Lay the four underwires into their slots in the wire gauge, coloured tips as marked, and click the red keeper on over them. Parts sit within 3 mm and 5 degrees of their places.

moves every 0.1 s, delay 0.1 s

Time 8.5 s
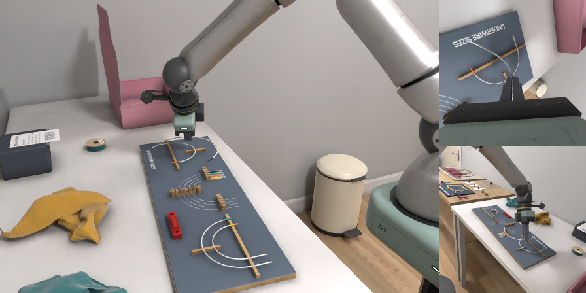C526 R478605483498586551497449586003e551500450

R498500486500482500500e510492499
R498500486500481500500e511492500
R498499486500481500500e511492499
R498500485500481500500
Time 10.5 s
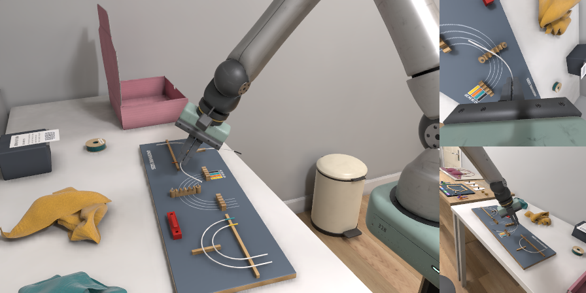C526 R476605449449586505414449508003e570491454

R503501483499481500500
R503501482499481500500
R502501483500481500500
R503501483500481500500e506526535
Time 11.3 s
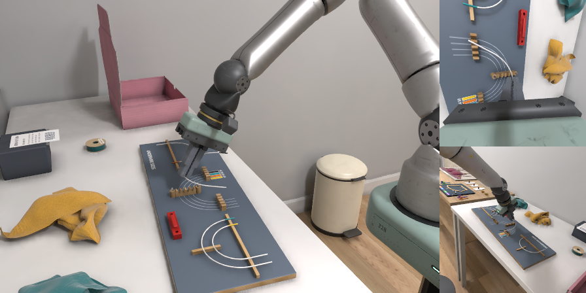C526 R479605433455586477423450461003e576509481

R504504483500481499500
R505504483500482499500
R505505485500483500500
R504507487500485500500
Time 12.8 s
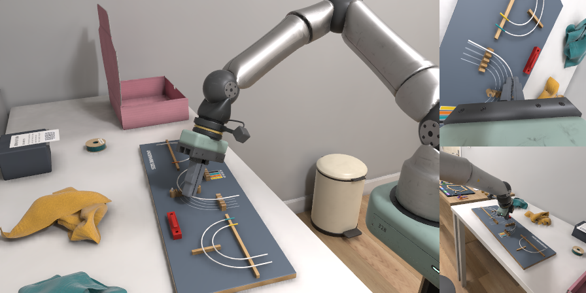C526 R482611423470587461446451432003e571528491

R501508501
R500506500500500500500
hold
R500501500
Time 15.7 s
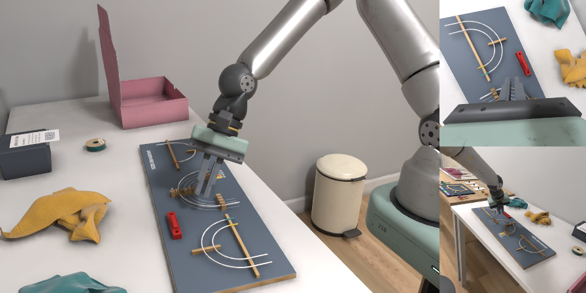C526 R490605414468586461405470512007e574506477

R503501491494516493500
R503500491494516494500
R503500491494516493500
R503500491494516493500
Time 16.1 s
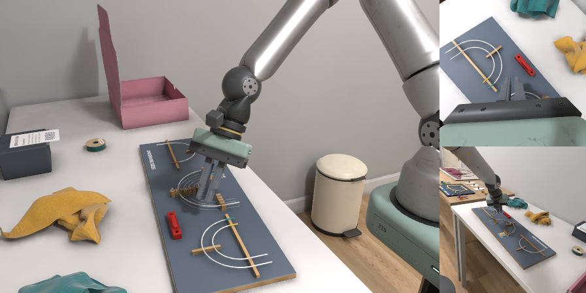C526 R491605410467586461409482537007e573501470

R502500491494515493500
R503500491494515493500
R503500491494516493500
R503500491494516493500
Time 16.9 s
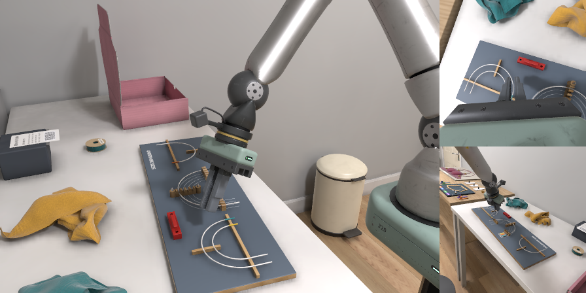C526 R493605402467586461437510577007e570493458

R503500491494516493500
R503500491494516493500
R502500491494515493500
R503500491493516493500
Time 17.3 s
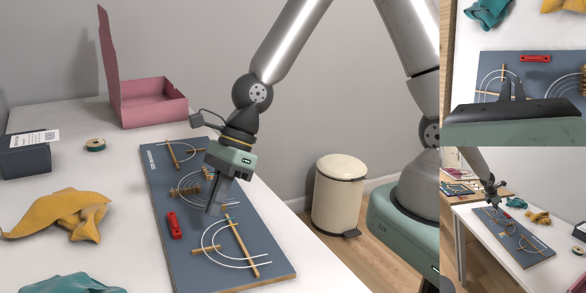C526 R495605398466586462459523588007e570491453

R503500491493516494500
R503500491494516494500
R502500491494516493500
R502500491494516493500
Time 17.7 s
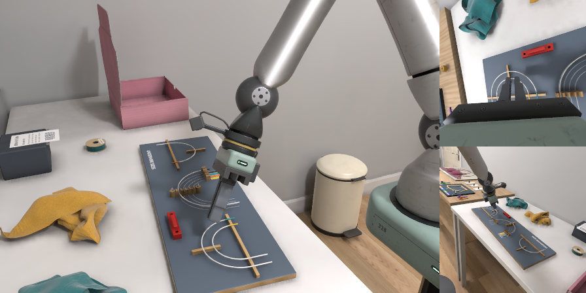C526 R496605394465586461484535592007e569489448

R503500491493515493500
R504500491493515493500
R503500491494516493500
R502500490494516493500
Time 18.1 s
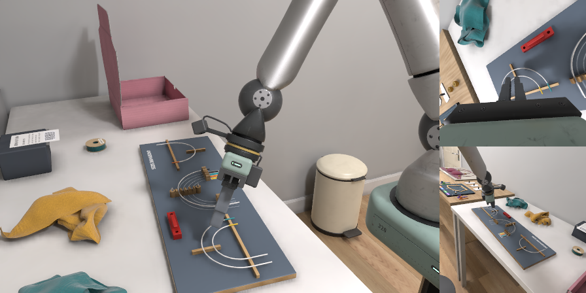C526 R497605390465585461511545589007e569487444

R502500491493516493500
R503500492493516494500
R503500491494516494500
R503501491494515493500
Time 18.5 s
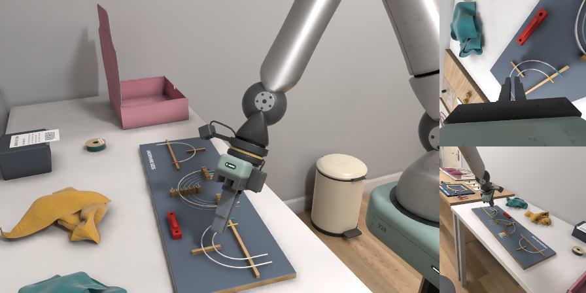C526 R498605386465585461537551578007e568486440

R502504491494514494500
R501507492495512495500
R500508494
R498507498499502499500
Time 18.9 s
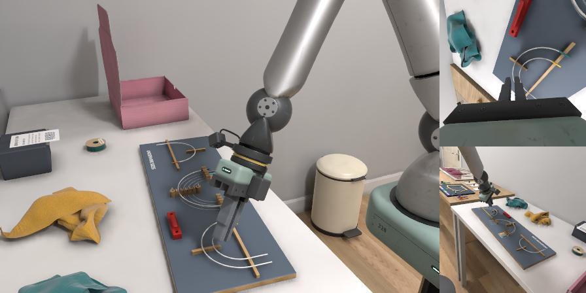C526 R499607382464585462557552564007e566486436

R499504499
hold
hold
hold
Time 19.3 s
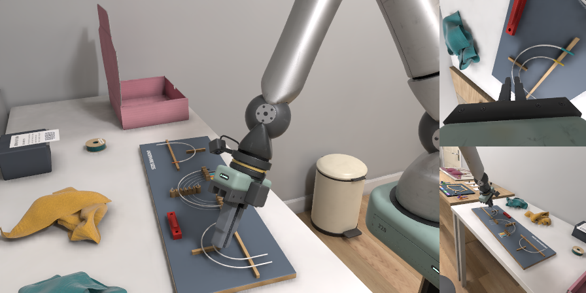C526 R499609381464585462558552562007e564487437

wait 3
R496507497
R492513495
R493513494
R496510496
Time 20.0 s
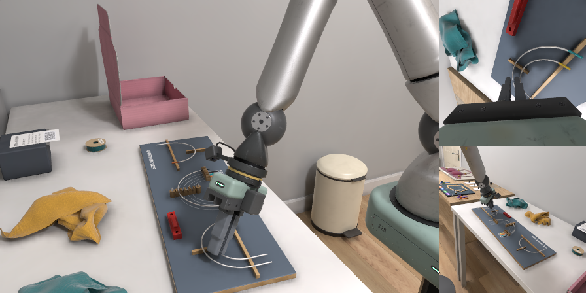C526 R497612380465585462558552562007e560489436

R497506497
R498504498500501500500
hold
hold
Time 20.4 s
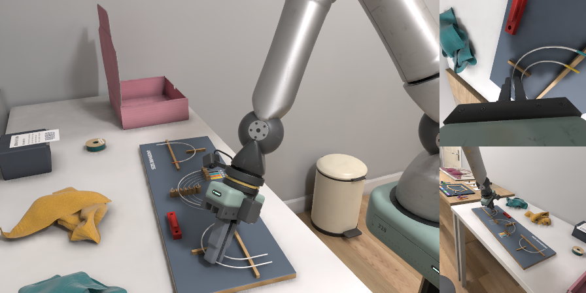C526 R496615378464585462559552562007e556491436

hold
R500500500500500500493
hold
hold
hold
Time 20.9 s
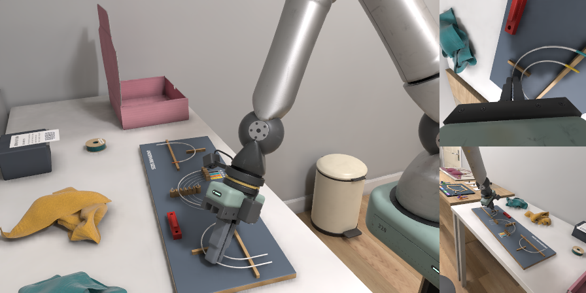C526 R496615378464585462559552562003e556491436

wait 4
R499490501
R498480506
R495480522
R490487538
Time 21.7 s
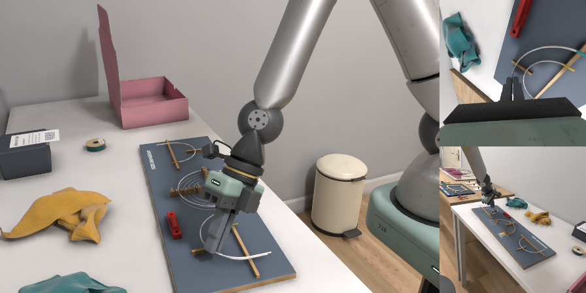C526 R495609381464585462559552562003e560488435

R487492548
R487495550
R487497550
R486500550500499500500
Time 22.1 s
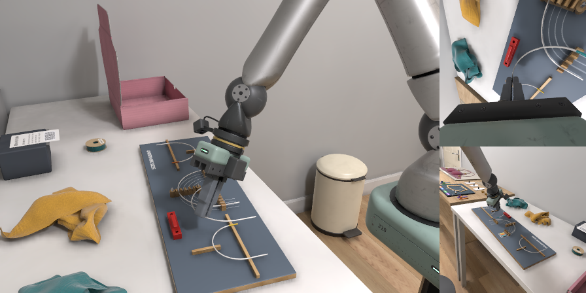C526 R490606401464585462559552562003e567489445

R486503550e503513530
R488505547500500501500e502514530
R491509534e499513522
R494513520e495512514
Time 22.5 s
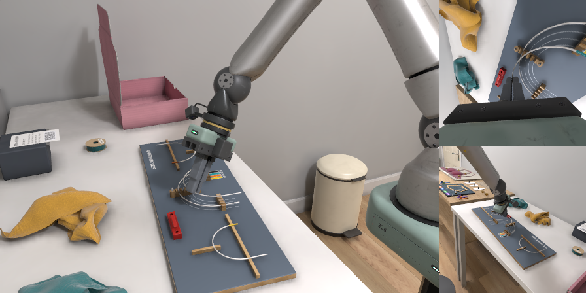C526 R484607422464585461558553562003e569494458

R497512509500500500500e494509508
R500509503
R500505499
hold
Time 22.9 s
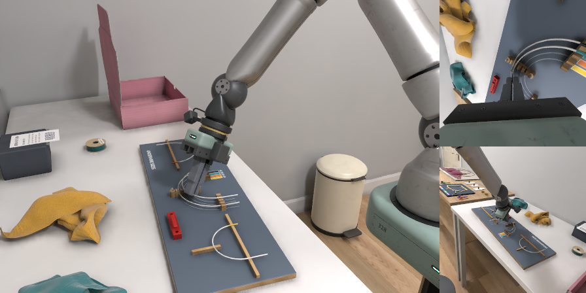C526 R483612426464585461558553562003e566498462

hold
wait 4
R500503500
R501505500
R501505500
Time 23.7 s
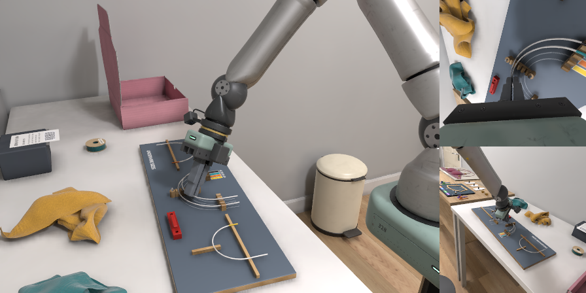C526 R483612426464585461558553562003e566498462

R500503500500501500500
hold
hold
R500500500
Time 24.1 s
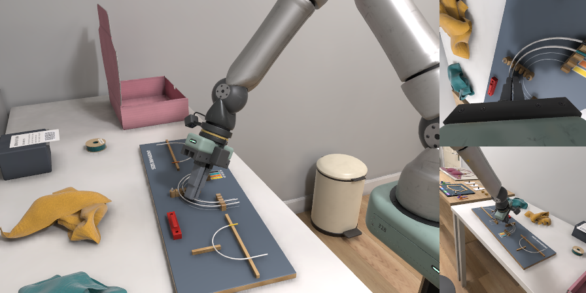C526 R483614426464585461558553561003e565499463

hold
R500500500500500500510
R500500500500500500506
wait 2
R501499501
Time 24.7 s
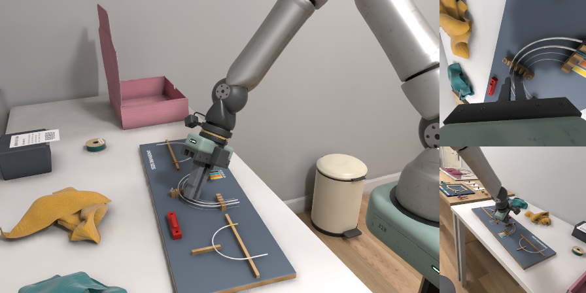C526 R483614426464585461558553561008e565499463

R504491504
R507483510501499499500
R507480519505497497500
R503483528509496495500
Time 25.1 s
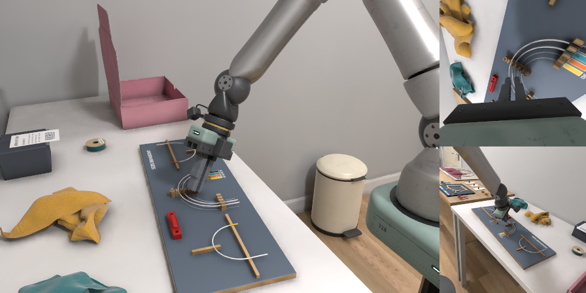C526 R485609429465586462558552563008e569496462

R497491532512494493500
R493498533514493492500
R491501533515493492500
R491501534516493492500
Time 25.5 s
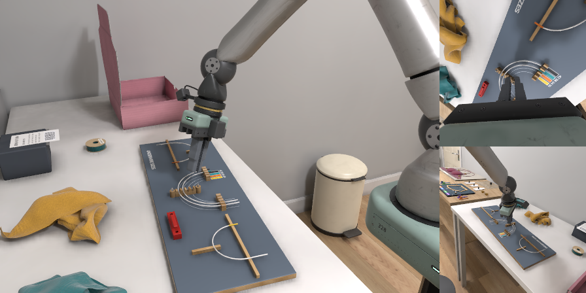C526 R484606443477594476556533576008e567492453

R491501534516493491500
R491501533516493491500
R492501533516492492500
R491501534516492492500e481510496
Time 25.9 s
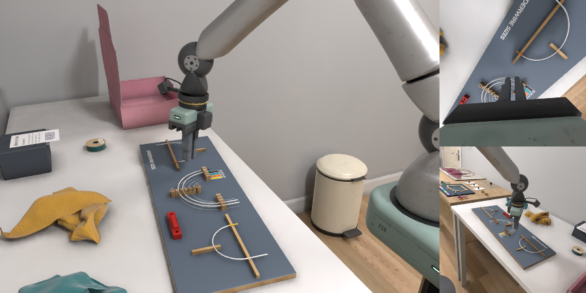C526 R480606458491600498549507587008e558494447

R491500534516493492500
R491500534516493492500
R491499533515493492500
R490499534515493492500
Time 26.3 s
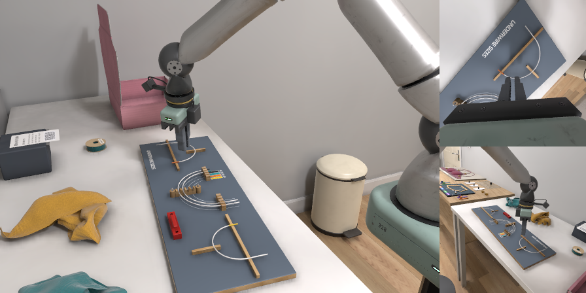C526 R476606471501598518540483590008e550499445

R491499534516492491500
R491500532516492492500
R492503528513494493500
R494506523510496495500
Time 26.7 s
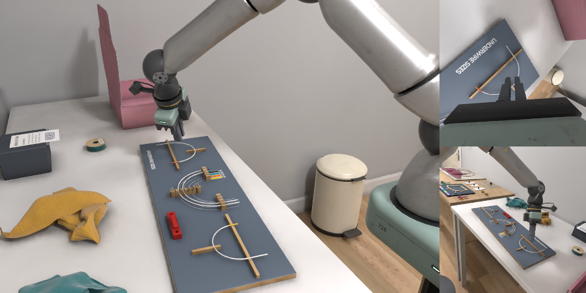C526 R472606487510590543524456586008e542505443

R497508514506497497500
R500507506
R500504501
hold
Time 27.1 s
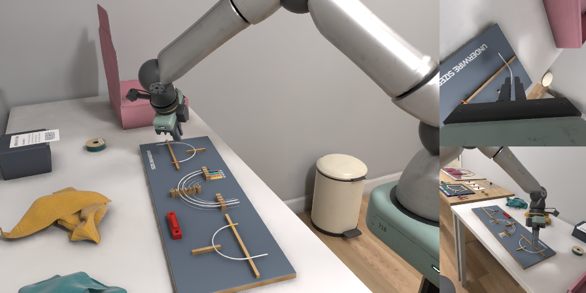C526 R471609492512586550520449584008e537510442

hold
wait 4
R501507503
R502513507
R502514507500501500500e498507508
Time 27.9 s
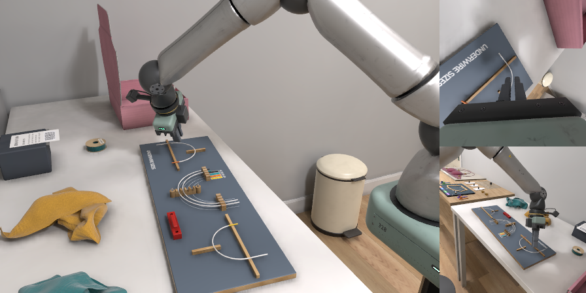C526 R471610493512586550520449584008e537510442

R501509505e499506507
R501506504
R500504502
R500502501
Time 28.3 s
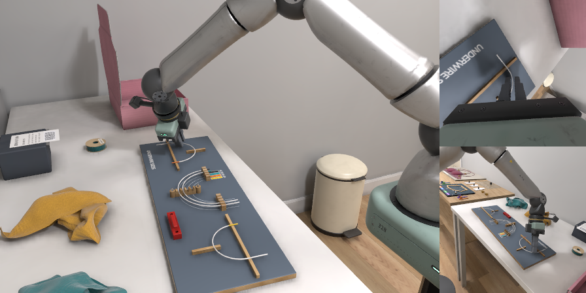C526 R471614495512586549521449584008e536513445

hold
R500501500500500500492
hold
hold
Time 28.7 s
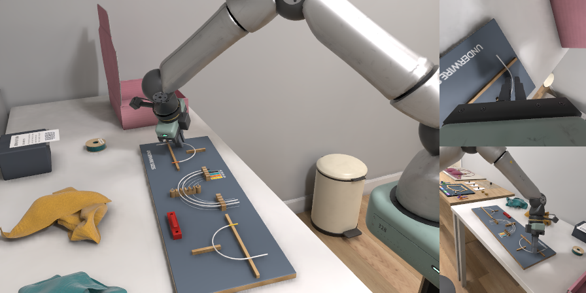C526 R471615495512586549521449584003e536513445

hold
R500500500
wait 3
R500490500500498500500
R500481498500496500500
R501481493500491500500
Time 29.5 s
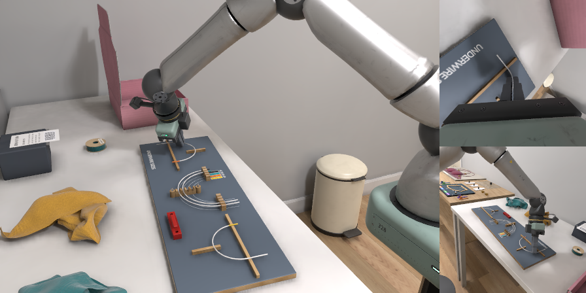C526 R471613495512586550520449584003e536512445

R501488490500485500500
R501493488500482500500
R502495487499482500500
R502496487499482500500
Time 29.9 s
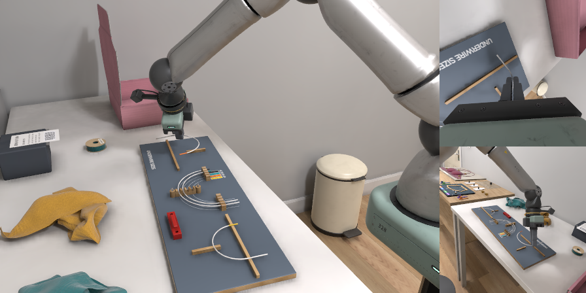C526 R472607491502586551503449586003e542505442

R501497488500481500500
R501498487500481500500
R501498487500482500500
R502498488500484500500
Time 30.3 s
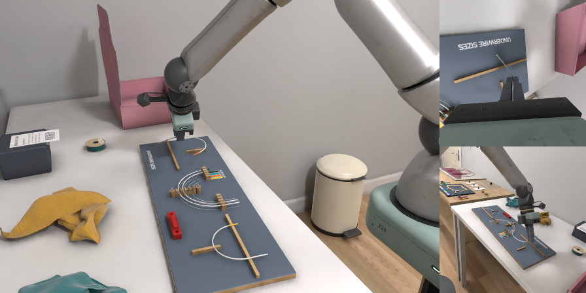C526 R472606486487586549478449583003e548498441

R501499488500485500500
R501500488500484500500
R502500487500483500500
R502500487500482500500
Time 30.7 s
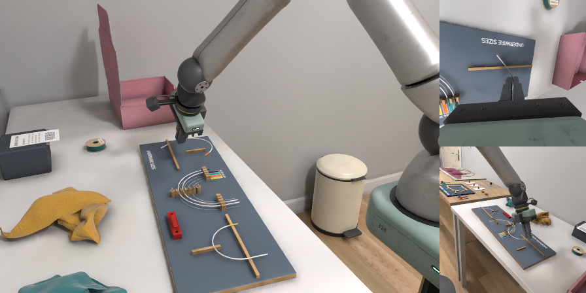C526 R473605480476586545458449575003e553494439

R502499486499482500500e513493504
R502500485499482500500e513494505
R502500485500482500500e512494504
R502500485500482500500
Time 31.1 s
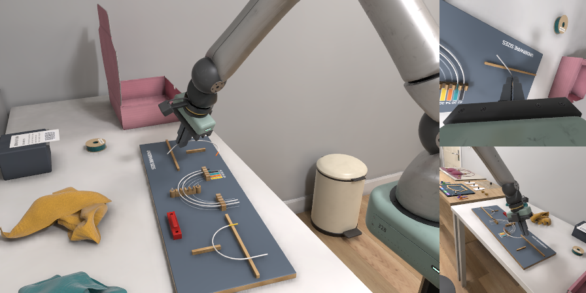C526 R474605474464586536439449561003e558491440

R503499485500481500500
R503500485500481500500
R503500484500482500500
R503500485499482500500
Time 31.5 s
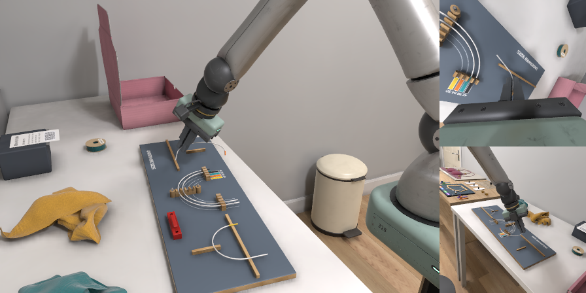C526 R475605467456586525424449541003e563489442

R504500485499482500500
R503500485500481500500
R504501483500481500500
R505501484499482500500
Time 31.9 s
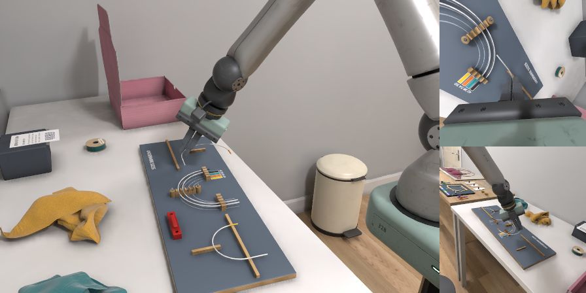C526 R476605460451586512416450519003e569490450

R504501485499482500500
R504501484500481500500
R505500484500481500500
R505500484500481500500
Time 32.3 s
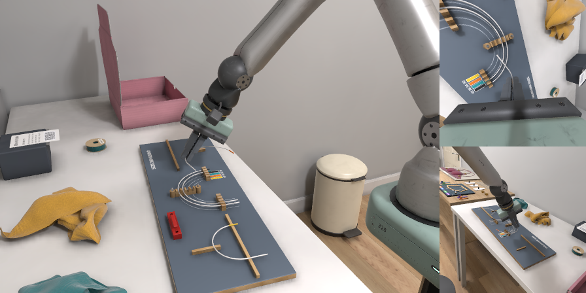C526 R478605453450586497414450495003e575494463

R505501485499481500500
R505501484499482501500
R506500485500482501500
R506500484500481500500
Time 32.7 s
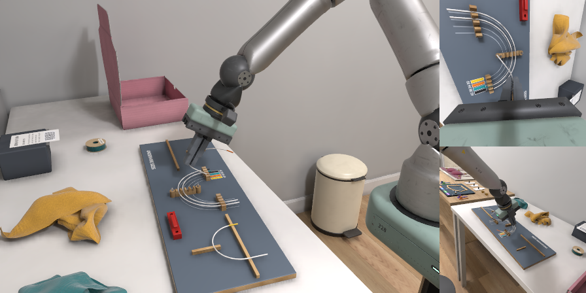C526 R480605448452586485418450474003e581503477

R506501485500482500500
R505501486500484500500e503527522
R505501487500485500500e501525519
R506501488500484500500
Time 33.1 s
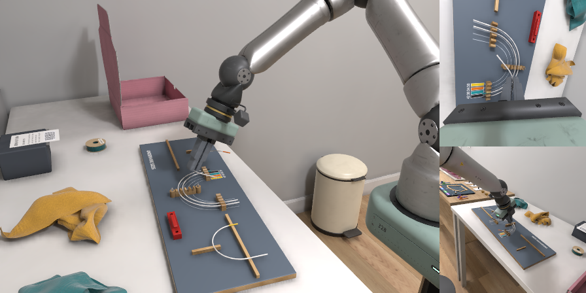C526 R483605440458586471430449451003e583515488

R506501486500483500500
R506502486500482499500
R507502485499481499500
R508502485499482500500
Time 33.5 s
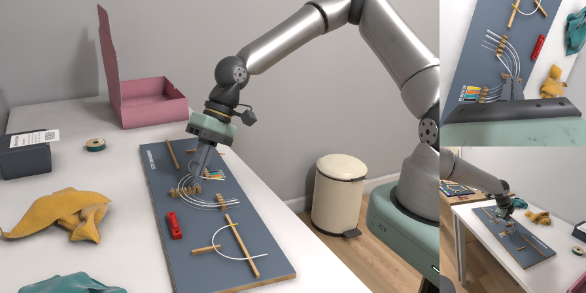C526 R486606434467586462444449434003e582525494

R507502486500482500500
R507503486500481500500
R507504486499482500500
R506508488500485500500
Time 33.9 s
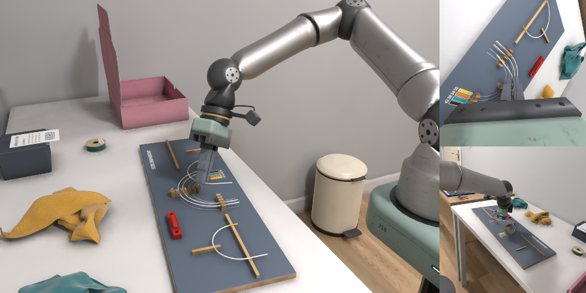C526 R489607428480586453465449421003e578534497

R505512491500488500500
R503512495
R501508499
R500505500
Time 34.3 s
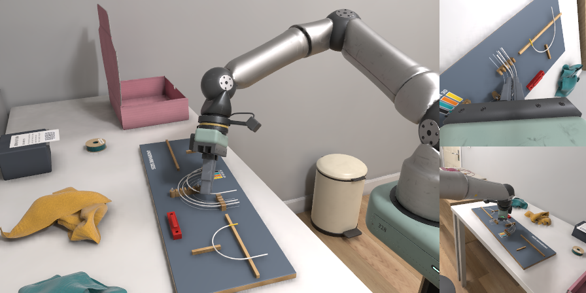C526 R491611424488586450479449417003e574540498

R500502500500500500500
hold
hold
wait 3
R500502500501499500500
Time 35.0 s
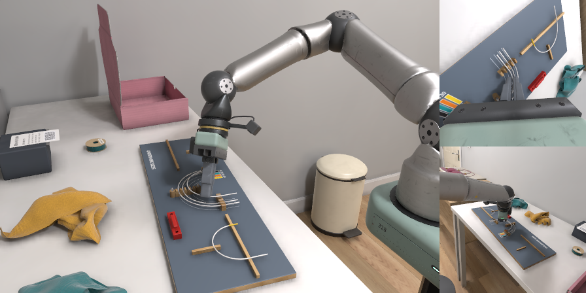C526 R491612424488586450479449417003e574540498

R500503500
R499504500
R500503500
R500502500
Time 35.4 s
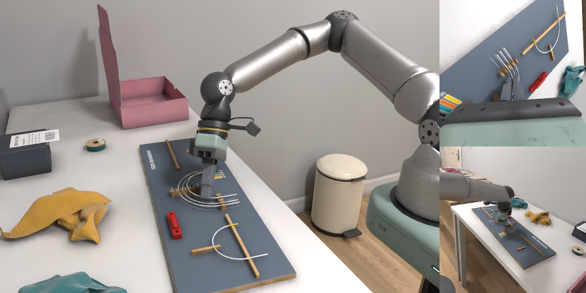C526 R491613424488586451480449416003e573541498

hold
hold
hold
R500500500500500500510
R500500500500500500506
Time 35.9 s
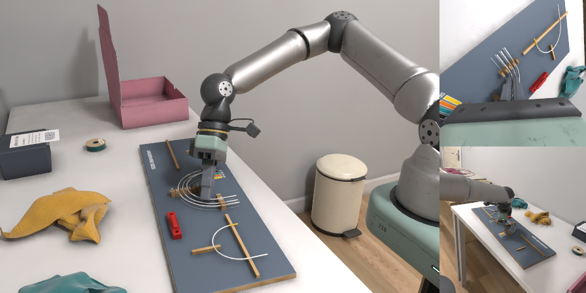C526 R491614424488586451480449416003e573541498

hold
hold
R501495503
R502486508
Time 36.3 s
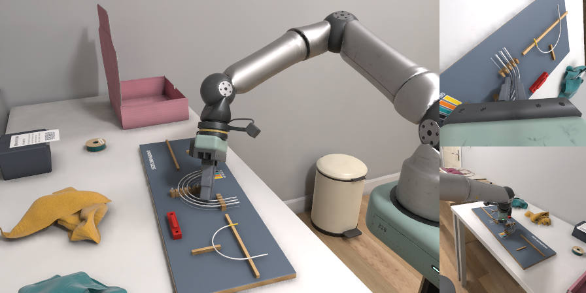C526 R491614424488586451480449416008e573541498

R505480503500501500500
R509480489500503500500
R511485472499506500500e503482494
R512493459499507500500e495479489
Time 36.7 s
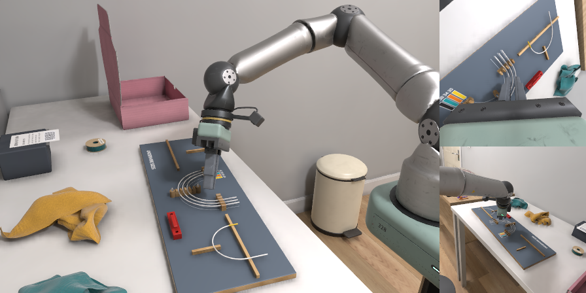C526 R493608425488586451479449416008e577536498

R513499452500508500500e488472482
R514500450500508500500e484467476
R514500450499508500500
R513500451499508501500
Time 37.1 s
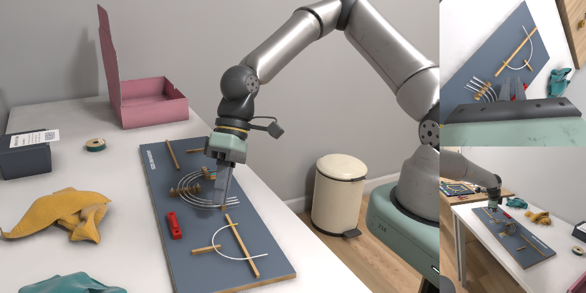C526 R499605404481586452469449420008e572524490

R511502458499506501500
R507506470499504500500
R503508482499503500500
R501508491
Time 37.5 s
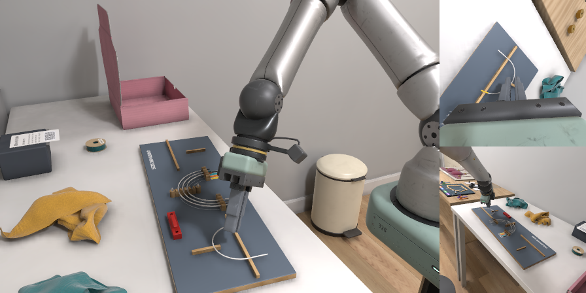C526 R504606386476585453462448424008e565509475

R500505497
hold
hold
R500501501
